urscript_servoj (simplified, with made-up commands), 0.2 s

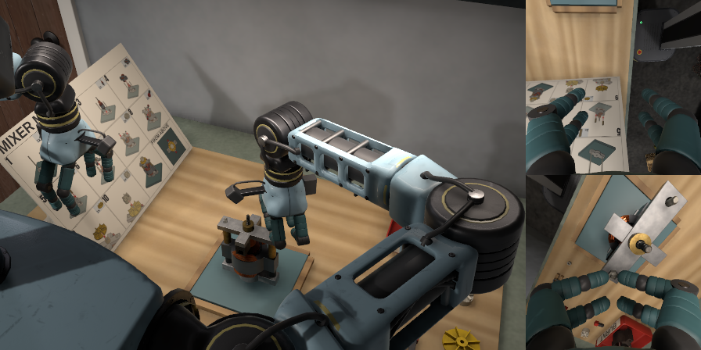R joints 94 41 -98 104 -88 84 -150, 463 -141 142, 0 0 -100, 84 54 0, 9, tips 19 -12 109, 19 12 109, -19 12 108, -19 -12 108. L joints 103 59 -94 124 -81 92 -119, 391 193 215, 1 0 -100, -100 6 -1, 74, tips 18 45 131, 19 -45 131, -19 -45 131, -19 45 131. Torso joints 755. Base. Camera -116 -324 780, 72 27 -64, 34 -94 -1
right: servoj([1.6456, 0.7164, -1.7188, 1.8092, -1.5400, 1.4622, -2.6258])
right: rq_move(235)
right: set_thumb([0.019, -0.012, 0.109])
right: set_index([0.019, 0.012, 0.109])
right: set_middle([-0.019, 0.012, 0.108])
right: set_ring([-0.019, -0.012, 0.108])
left: servoj([1.7976, 1.0304, -1.6360, 2.1594, -1.4081, 1.6062, -2.0686])
left: rq_move(86)
left: set_thumb([0.018, 0.045, 0.131])
left: set_index([0.019, -0.045, 0.131])
left: set_middle([-0.019, -0.045, 0.131])
left: set_ring([-0.019, 0.045, 0.131])
set_torso([0.755])
set_base([0.000, 0.000, 0.0000])

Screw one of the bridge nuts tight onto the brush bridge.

right: servoj([1.6605, 0.6973, -1.7343, 1.7885, -1.5300, 1.4507, -2.9534])
right: rq_move(233)
right: set_index([0.019, 0.013, 0.109])
left: servoj([1.7991, 1.0302, -1.6346, 2.1592, -1.4057, 1.6080, -2.0683])
left: rq_move(85)
left: set_thumb([0.018, 0.046, 0.131])
set_torso([0.754])
set_base([0.000, 0.000, 0.0001])
